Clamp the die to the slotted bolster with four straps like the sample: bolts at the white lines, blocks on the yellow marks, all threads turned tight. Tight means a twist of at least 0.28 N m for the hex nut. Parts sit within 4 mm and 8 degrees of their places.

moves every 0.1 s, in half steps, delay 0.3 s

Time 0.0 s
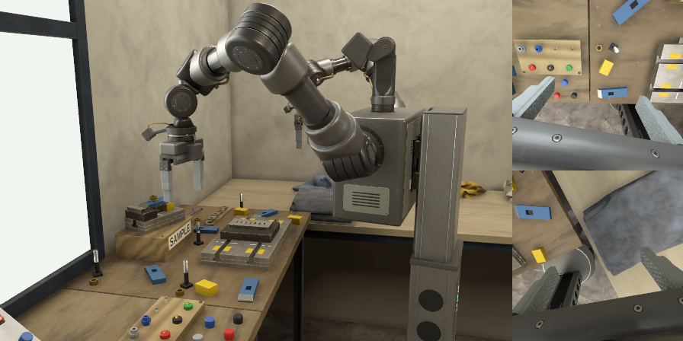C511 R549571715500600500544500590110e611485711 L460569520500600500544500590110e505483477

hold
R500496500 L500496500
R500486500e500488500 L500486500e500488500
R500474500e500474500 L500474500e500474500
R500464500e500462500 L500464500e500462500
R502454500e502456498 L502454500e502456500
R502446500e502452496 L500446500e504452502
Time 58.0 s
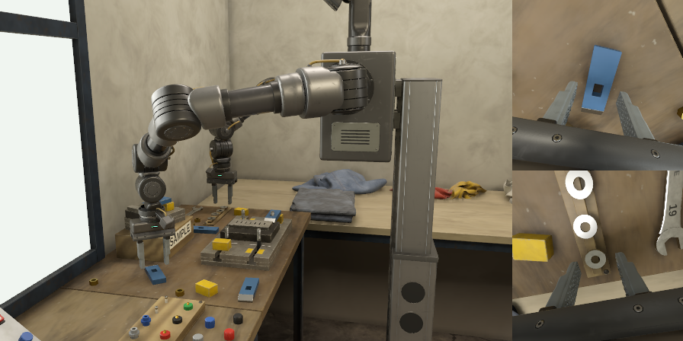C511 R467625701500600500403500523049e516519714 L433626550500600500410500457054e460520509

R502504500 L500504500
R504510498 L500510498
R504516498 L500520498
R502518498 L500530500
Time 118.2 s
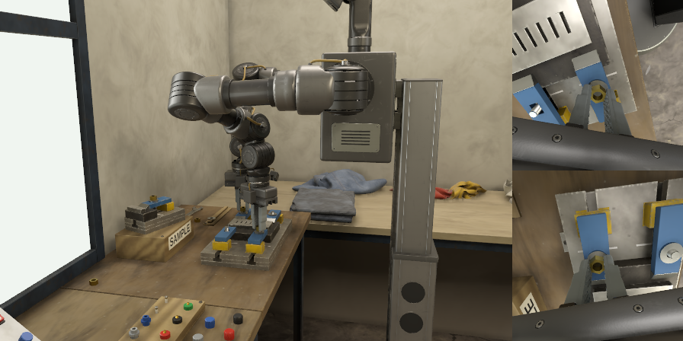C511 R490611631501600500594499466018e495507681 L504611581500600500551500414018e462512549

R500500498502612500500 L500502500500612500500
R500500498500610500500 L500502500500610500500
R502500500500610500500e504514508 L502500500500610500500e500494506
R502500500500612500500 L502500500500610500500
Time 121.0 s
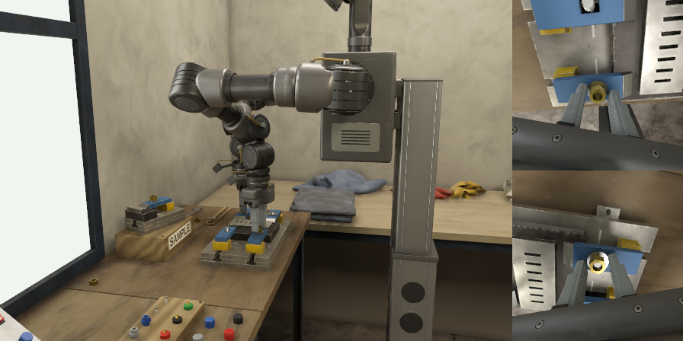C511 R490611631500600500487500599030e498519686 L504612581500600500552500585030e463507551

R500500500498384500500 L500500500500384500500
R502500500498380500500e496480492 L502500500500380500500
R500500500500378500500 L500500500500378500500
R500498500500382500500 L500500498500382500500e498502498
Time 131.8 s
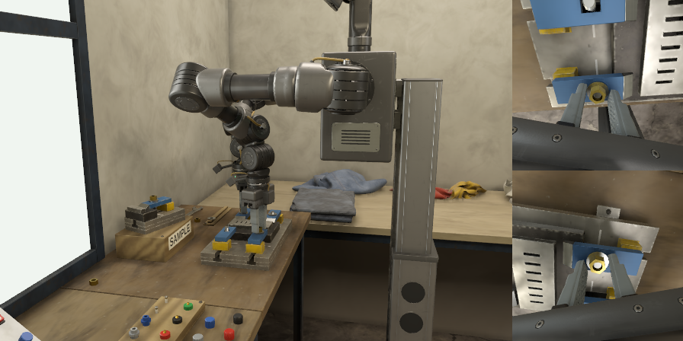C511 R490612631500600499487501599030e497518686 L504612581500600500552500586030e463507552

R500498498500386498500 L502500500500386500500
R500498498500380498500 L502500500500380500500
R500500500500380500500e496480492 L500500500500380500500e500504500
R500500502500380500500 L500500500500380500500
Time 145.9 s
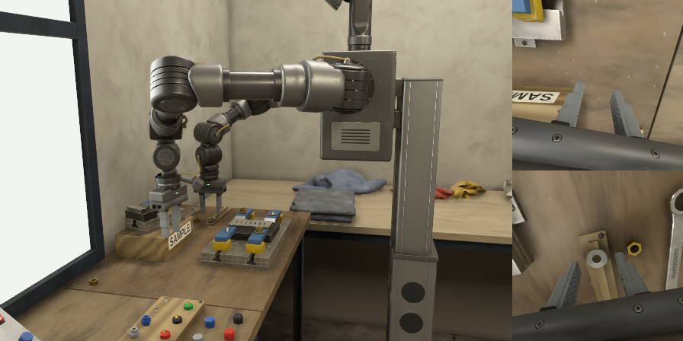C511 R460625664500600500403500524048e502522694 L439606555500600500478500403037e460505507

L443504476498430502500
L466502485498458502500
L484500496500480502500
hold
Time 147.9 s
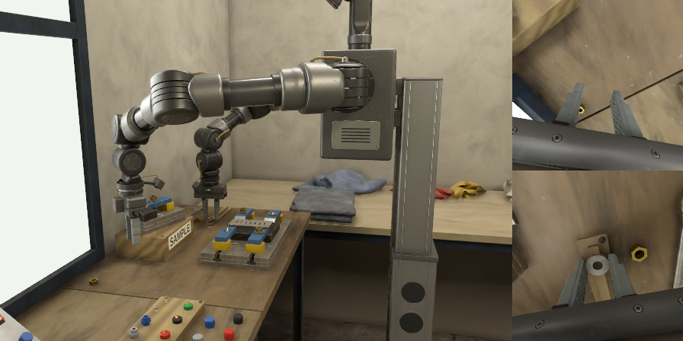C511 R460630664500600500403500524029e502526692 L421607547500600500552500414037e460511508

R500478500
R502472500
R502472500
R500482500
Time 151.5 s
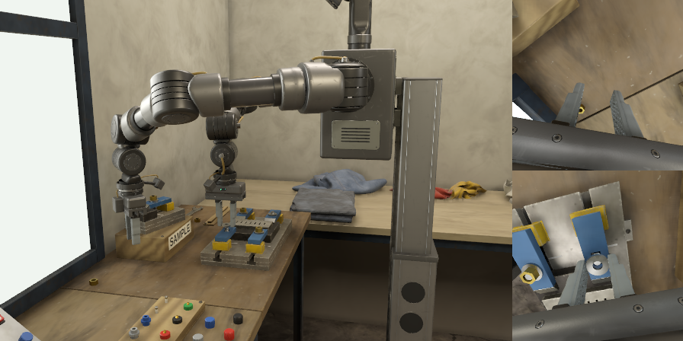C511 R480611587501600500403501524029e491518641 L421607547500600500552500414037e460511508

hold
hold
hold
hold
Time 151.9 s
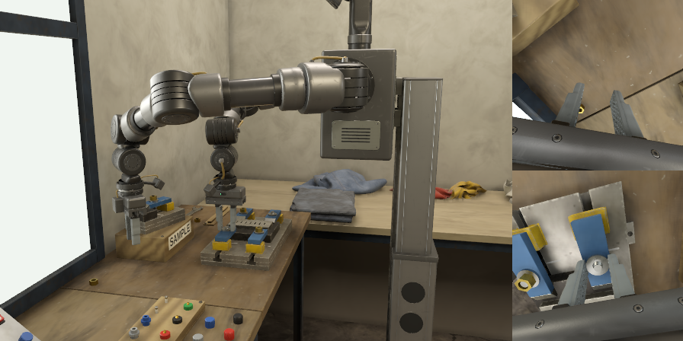C511 R480614587500600500403500524029e491520641 L421607547500600500552500414037e460511508

R500500500502500500511
hold
hold
hold
R500492500
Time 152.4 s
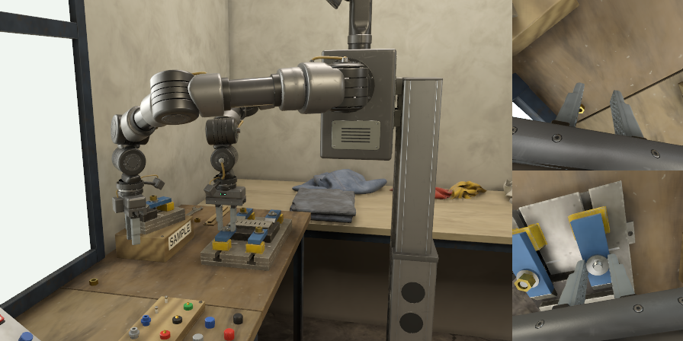C511 R480614587500600500403500524036e491520640 L421607547500600500552500414037e460511508

R500476500
R500452500
R500428500e494436504
R500418500e494414502
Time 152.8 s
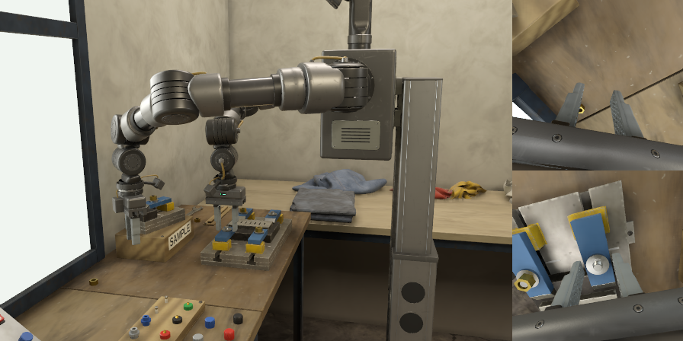C511 R480612587500600501403500524040e491518641 L421607547500600500552500414037e460511508

R502422500e500410500
R502440500e504426498
R500460502500500500500
R500478500
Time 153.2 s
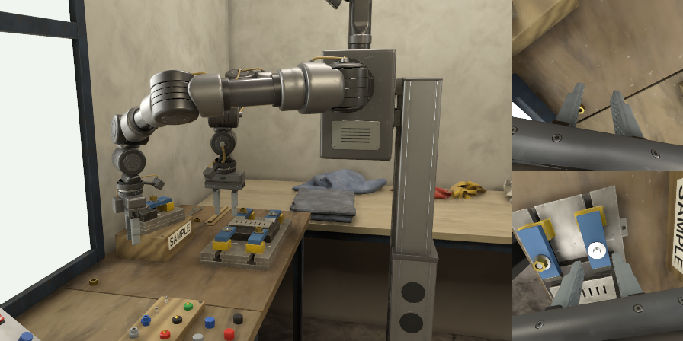C511 R480597587500600500403500524040e490502641 L421607547500600500552500414037e460511508

hold
hold
hold
hold
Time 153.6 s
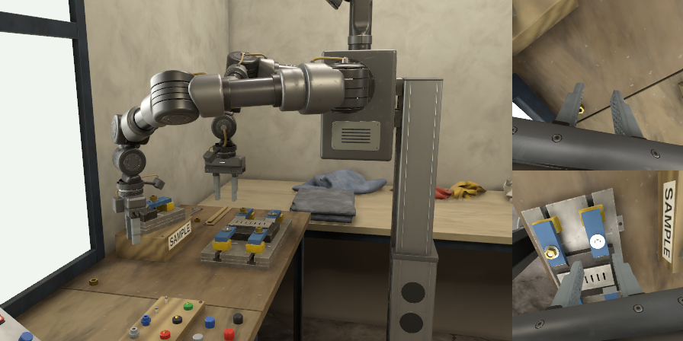C511 R480590587500600500403500524040e491496641 L421607547500600500552500414037e460511508

R500504500 L500504500
R500518500e500518502 L500516500e500516502
R500534502e500536502 L500534502e500534502
R500546502e500546502 L500548502e500546502
R500550500e500548500 L500552500e500548502
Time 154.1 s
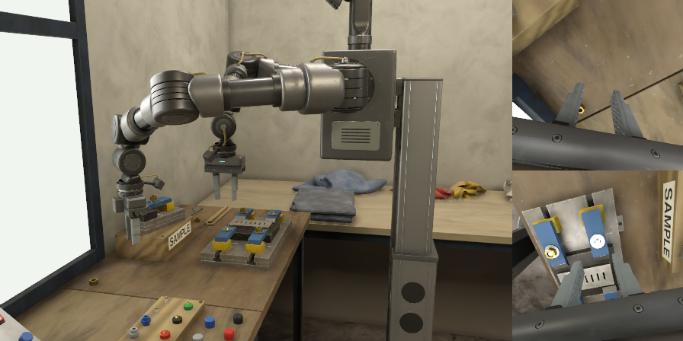C511 R480590587500600500403500524040e490498641 L421608547500600500552500414037e460513508

R500548500e500546500 L500546500e500546502
R500540500e500540500 L502538500e498540500
R502530500e500534502 L502530500e500534498
R502514500e500518502 L500514500e498518498
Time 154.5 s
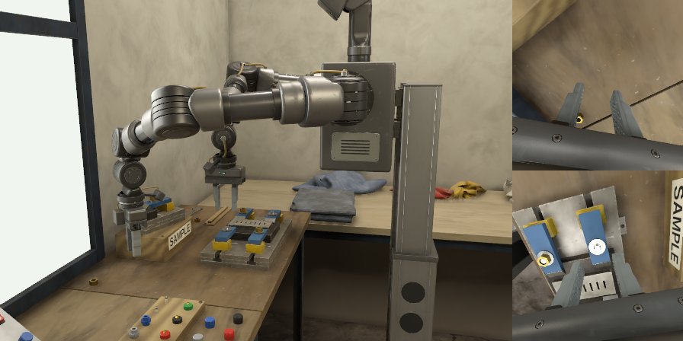C511 R480601587500600500403500524040e490508641 L421619547500600500552500414037e460523509

Le498504500
hold
hold
R500500500
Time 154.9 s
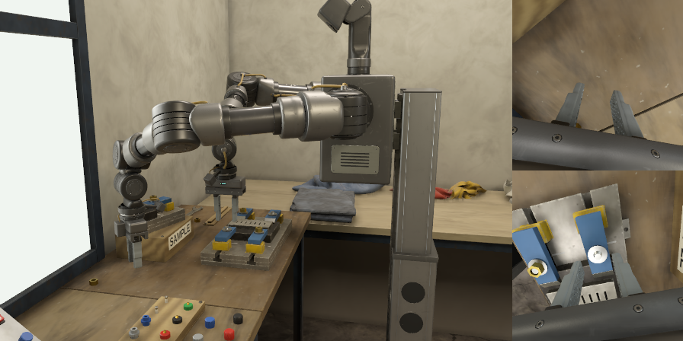C511 R480606587500600500403500524040e490513642 L421624547500600500552500414037e460527508

R498500502500498500497 L498502500
R493502518500486500500 L486502494500488500500
R483502538500470500500 L468504487502470502500
R472508567500448500500 L441506478504448504500
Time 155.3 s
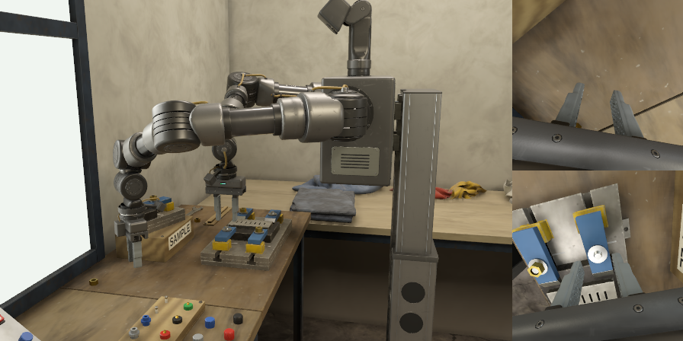C511 R480606587500600500403500524040e490513642 L421623547500600500552500414037e460527508

R462516587500432500500 L421508468504430506500
R459522599500424498500e504484570 L415508466504428506500
R457522599500422498500 L423510470502436506500
R459522597500424500500 L443508478500454504500e500526578
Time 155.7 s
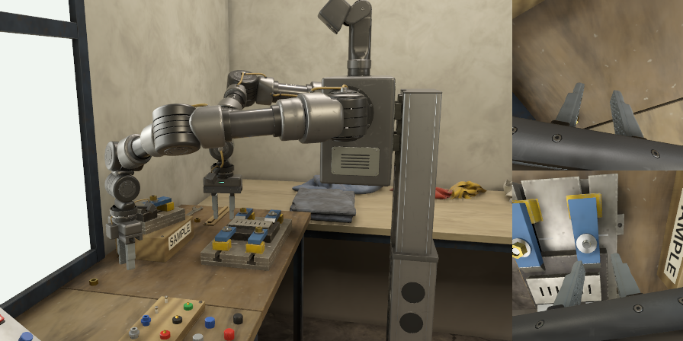C511 R475607597500600501400500495037e490511652 L412624543498600502574503432037e459531512

R459526597498424500500 L464502487500472504500e502522566
R461528597498424500500 L480496497500488504500e501514538
R461528597500422500500e507516554 Le500506512
R459528595500422502500e510534562
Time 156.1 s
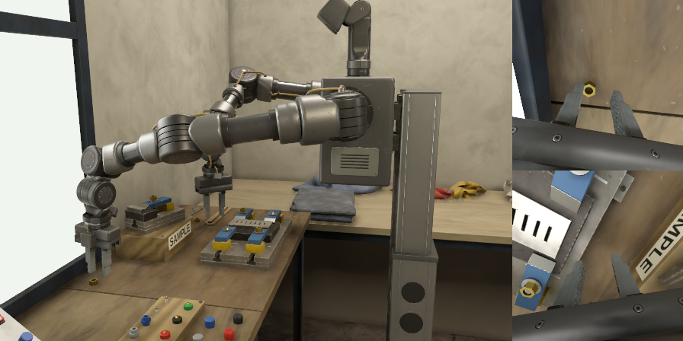C511 R466612618500600500419500442037e492509665 L397626538494600502595506468037e459537527

R459528595500422500500e510544556
R459528597500424500500e511540548 Le500500500
R459528595500426500500e509534538
R461526591500426502500e509536534
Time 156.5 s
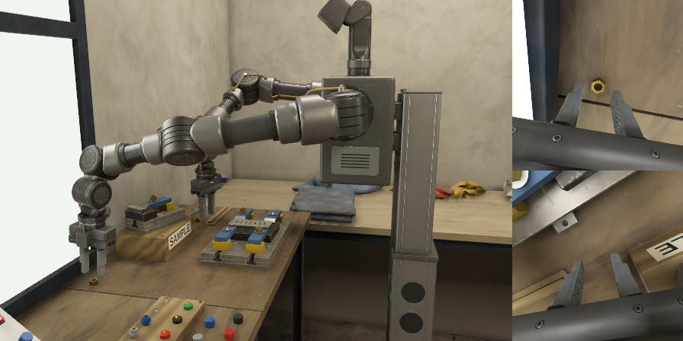C511 R457619639500600500464500407037e494515677 L396626538493600502595507471037e460538529

R464522579500434502500e507534524 Le500498500
R474518561500450500500e504530512
R485512540502466500500e500522506
R493502518e500510504
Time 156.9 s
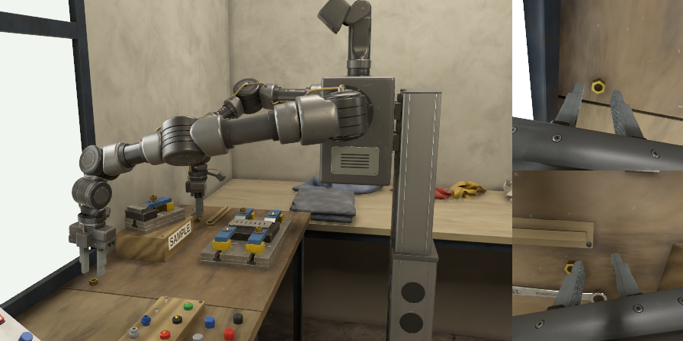C511 R449624660500600500517500401037e496522684 L396626538493600502595507471037e460538529

R498500506500494502500
L502500500
R500500498500500500500
R498500498
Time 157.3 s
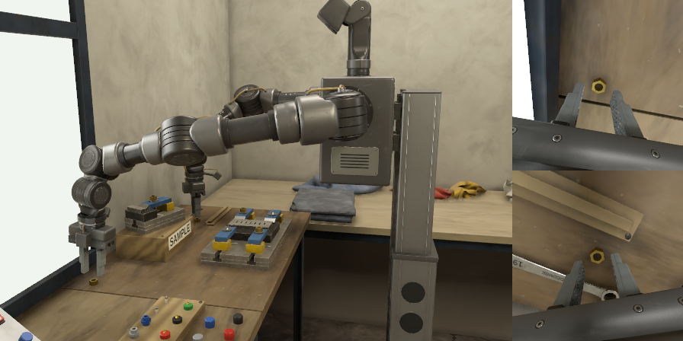C511 R446626667500600500537500407037e497525685 L396626538493600502595507471037e460538528

hold
L500500500500498500500
R504504500500508500500 L500506500500490500500
R506512500500514500500 L500514500500484498500e505516522
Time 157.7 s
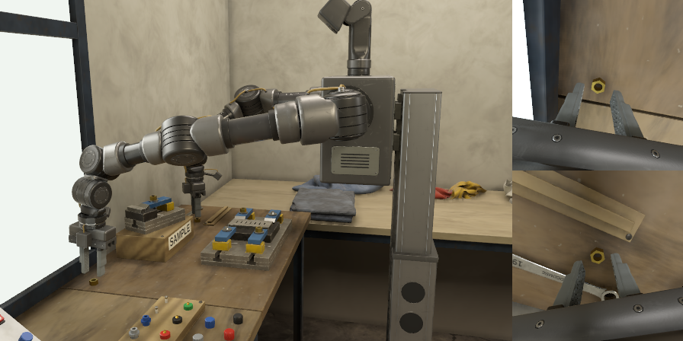C511 R446627667500600500537500407037e496526685 L396626538493600502595507471037e460538528

R504522500500512500500 L500522500500488498500e507524524
R500526500 L498528500500494500500e507528520
R500522500 L500524500e506522512
R500512500 L500514500e504512506
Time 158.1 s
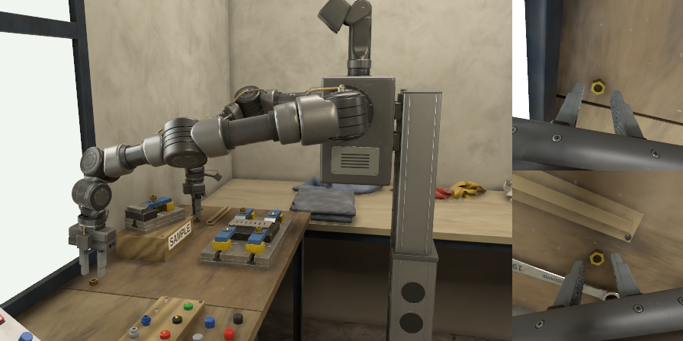C511 R446628667500600500531500405037e497528685 L396628538494600501597506478037e460541532

L500504498e502506502
hold
hold
R500500500500500500463 L500500500500500500463
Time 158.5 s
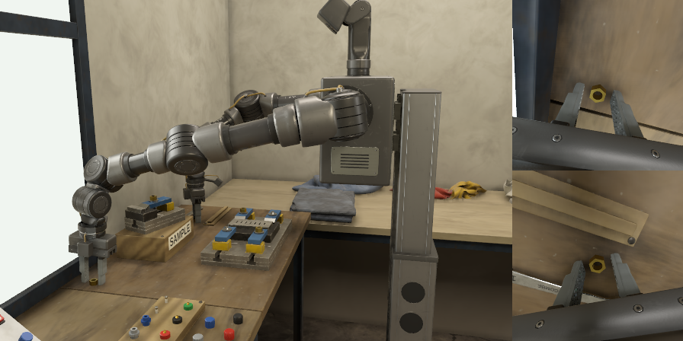C511 R446632667500600500530500405037e496530684 L396632538494600501598506480037e461544534

hold
hold
hold
hold
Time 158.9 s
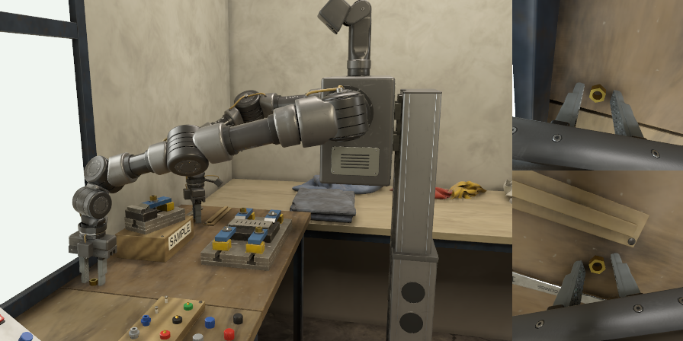C511 R446632667500600500530500405036e496530684 L396632538494600501598507480031e461544534

hold
R500498500 L500498500
R500490500 L500490500
R500480500 L500480500
R500472500 L500472500
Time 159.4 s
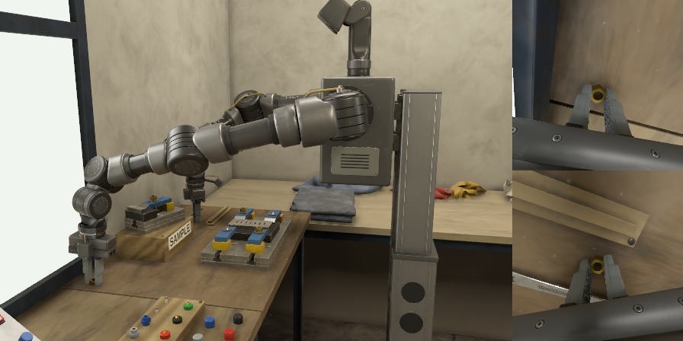C511 R446632667500600500530500405018e496530684 L396632538494600501598507480018e461544534

R500470500 L502470500
R502480500 L502480500
hold
hold
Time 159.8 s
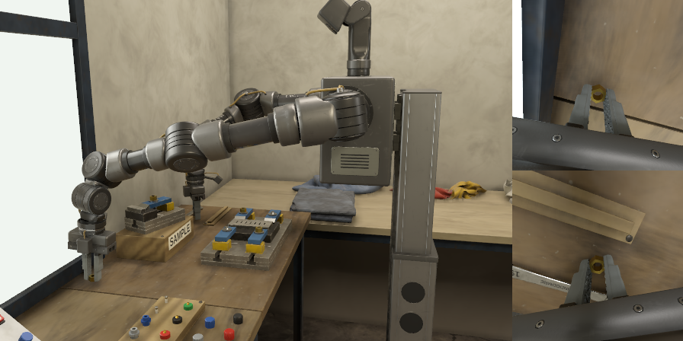C511 R446628667500600500530500405018e497526685 L395628538493600501598507480018e460540532

hold
R514490492500482500500 L518498509500494500500
R531480479500462500500 L539490523500488500500
R553470467500438500500 L557478536502482500500e495470404
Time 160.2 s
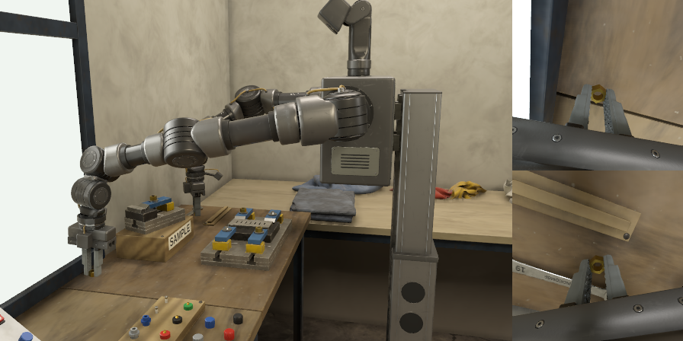C511 R446626667500600500530500405018e497526686 L396626538494600501598506480018e460539532

R569464458500420500500 L573474544502478498500e502470422
R577460454500412500500 L583474552502476498500e500470446
R579458452498406498500 L590474558500474496500e501466470
R581458452500402498500 L594478557500472496500e498464488
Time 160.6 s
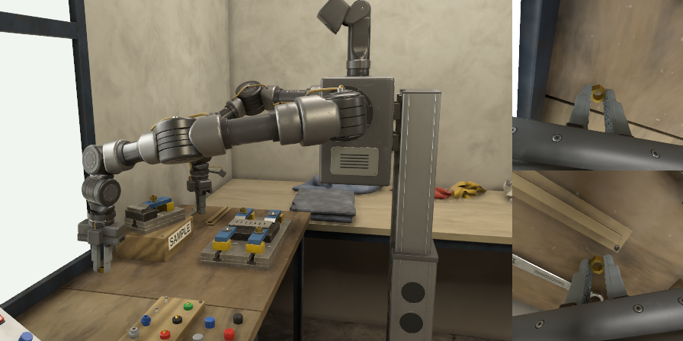C511 R454622662500600501561501421018e499517690 L404624543494600501599507490018e459534514

R579458450500404498500 L592478555502472496500e498460498
R581458450500404498500 L592478553502472494500e496468510
R579458448500404498500 L590478554502472494500e497470518
R581462448500402498500e499472482 L592480555500472496500e497468528
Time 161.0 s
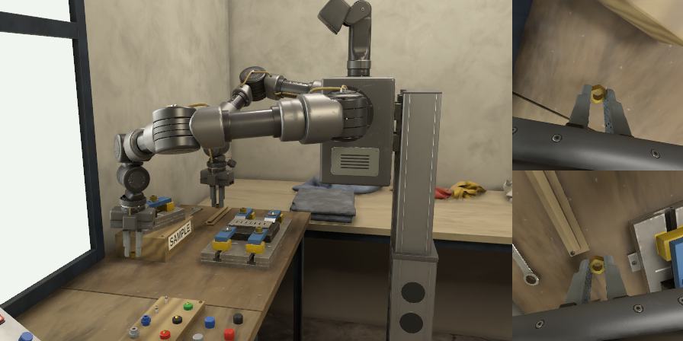C511 R469614653499600500596501471018e501507691 L421619554494600499600506507018e459528510

R581468450500402498500e499462466 L590478556500472496500e497464536
R581482450500402498500e493464452 L590478558500472496500e497466542
R581496450500400498500e486482444 L592476555502472496500e499466550
R577506450500406498500 L590476554502472496500e502474554
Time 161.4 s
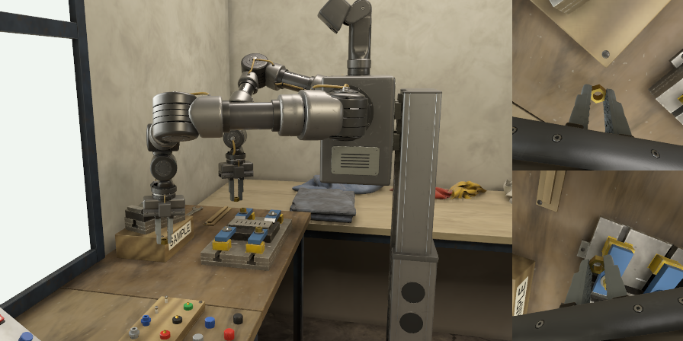C511 R488604640499600500586501550018e501495685 L442613567496600499595504530018e459519515

R571508454500414498500 L590476556502472496500e502478556
R551508467500436500500 L584480554502472496500e506474564
R531506479500460500500 L577484550500474496500e506476560
R518504492500480498500 L561490538500480498500e505490548
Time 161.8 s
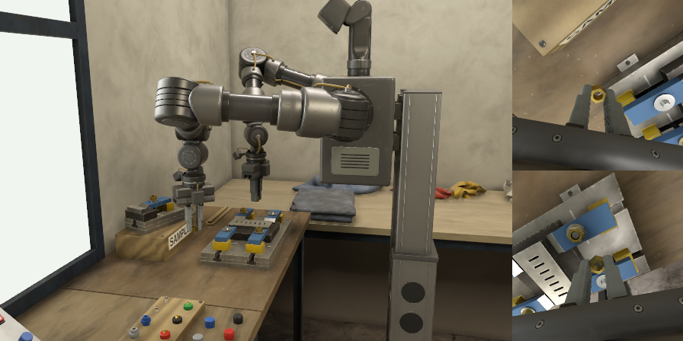C511 R505604629500600500532500595018e498493673 L462608579498600500587502549018e459513526

L537494525500488498500
L518498511
hold
L500500498502500500500
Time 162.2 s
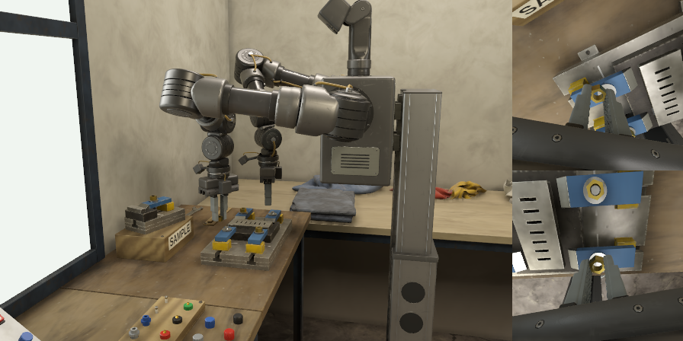C511 R512605625500600500505500600018e496494668 L476605588499600500578501563018e460510537

hold
R502500500
R512508498498500502500 L508508494
R522520495 L514520488
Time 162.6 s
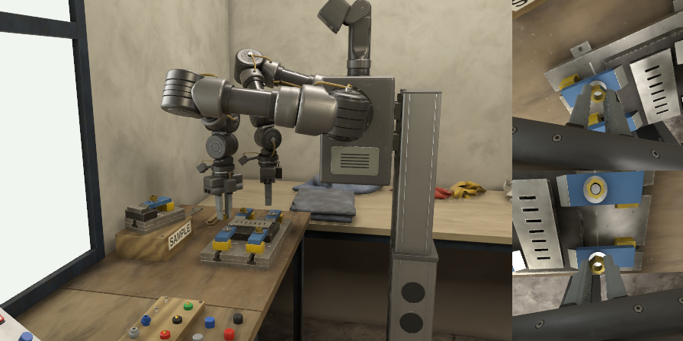C511 R512605625500600500505500600018e496494668 L478605589500600500577500564018e460510536

R518522496 L512522488
R508518498 L504518494
R502514500 L502514498
R500512502 L502512502
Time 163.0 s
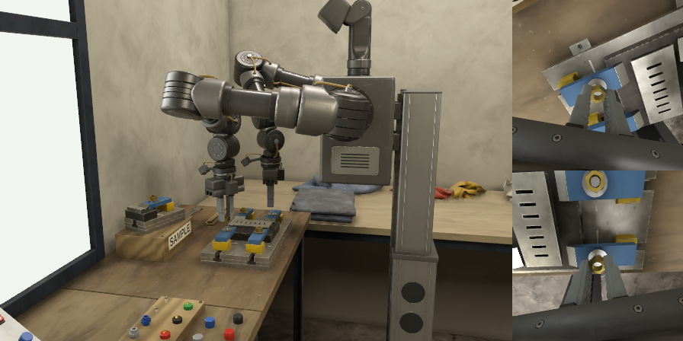C511 R514607625500600499505501600018e495498666 L480608587500600500577500564018e460513536

L500506502
R500502500500502500500 L500504500500502500500
R500502500500538500500 L500504500500538500500
R500502500500584500500 L500504500500586500500e502488506
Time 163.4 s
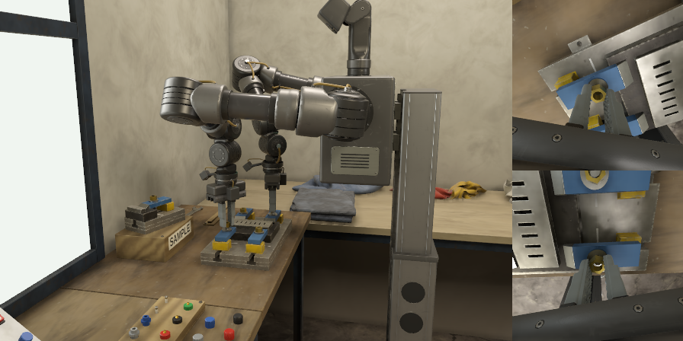C511 R515610625500600500505500600018e494501666 L480610587500600500577500564018e460515536

R500502500500610500500 L498504500500612500500
R500502500500616500500e500494492 L500504500500616502500
R500502500498618500500 L500504500500618502500
R500502500498616500500e502494494 L500504500500616500500
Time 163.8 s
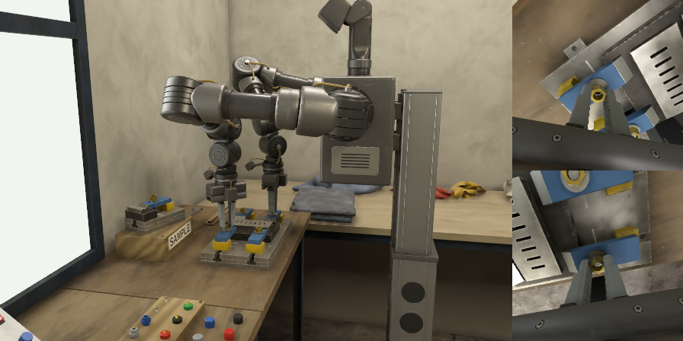C511 R515610624499600500544500590018e494501666 L480610587500600500596500529018e460513537

R500502500500616500500 L498504502498618500500
R500502500500616500500 L500504502500618500500e504484510
R500502500498618500500 L500502500500618500500
R500502500498616500500 L500502500500616500500
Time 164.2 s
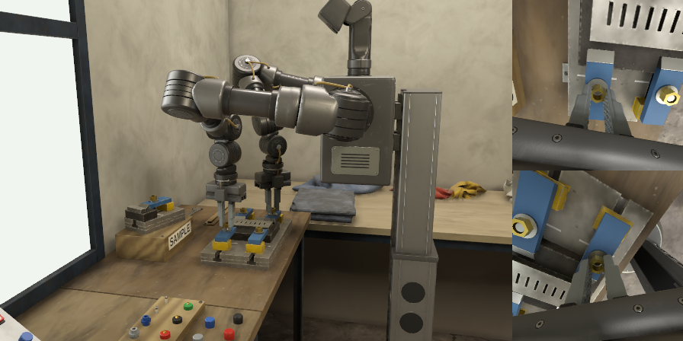C511 R515610625499600500597501525018e494499664 L479611587500600500584500446018e460510538

R500502500500618500500e500496494 L502502500500618500500e504486510
R500502498500616500500 L502502500500616500500
R500502500500618500500e500494492 L502502500500618500500
R500502500498616500500 L502502500498618500500
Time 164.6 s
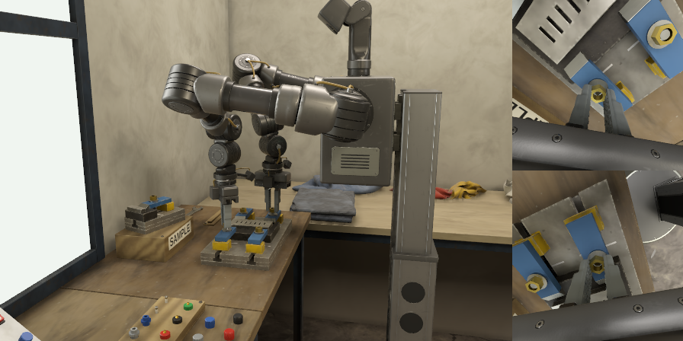C511 R515611625499600500582500442018e494498664 L479611587500600500513500401018e461507540

R500502500498618500500 L502502500498618500500e506482514
R500502500500616500500 L502502500498616498500
R500502498500616500500e500494490 L502502500498616498500
R500502498500618500500 L504502498500618498500
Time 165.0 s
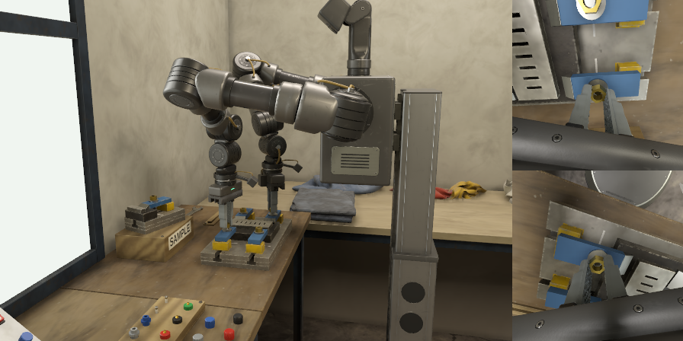C511 R515611625500600500509500400018e494497664 L479611587499600500432499427018e462503542

R500502498500616500500e496516514 L504502498500616500500
R500502500498616500500 L504502498498616500500
R502502500498614500500 L502502498498614498500e508484514
R502502500500614500500 L502502498498616498500e500502500
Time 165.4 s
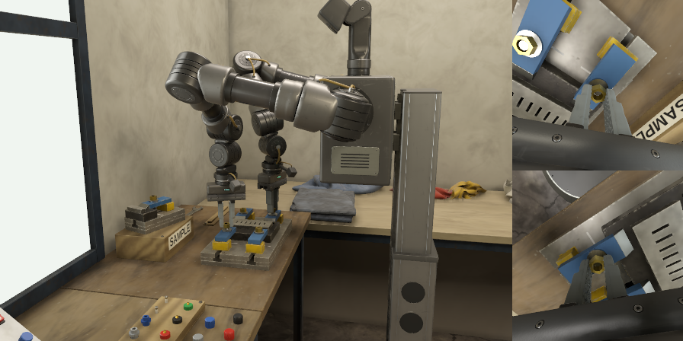C511 R515611625500600500429500429018e494498663 L479611587499600500400499505018e464500544

R502500500500616500500 L502502498498616500500
R500500500500616500500 L502502496500616500500
R500500500500616500500e500494492 L502502498498618500500
R500500500500612500500 L502502498498612500500
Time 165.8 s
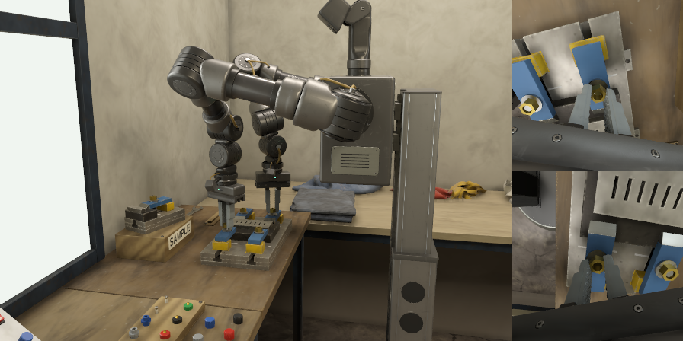C511 R515611625499600499400499497018e494498664 L480611588499600500431500572018e464499545

R500496500500578500500 L502496498498578500500
R500490500500530500500 L502490498500530498500
R500490500 L500490500500506498500
hold
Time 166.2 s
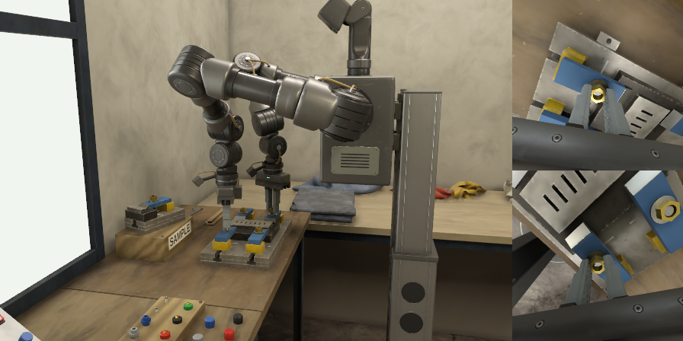C511 R515611625499600500438500578018e494497663 L480611587499600500517500599018e465497546

R502490498
hold
R502490498500500500512 L502492500500500502512
hold
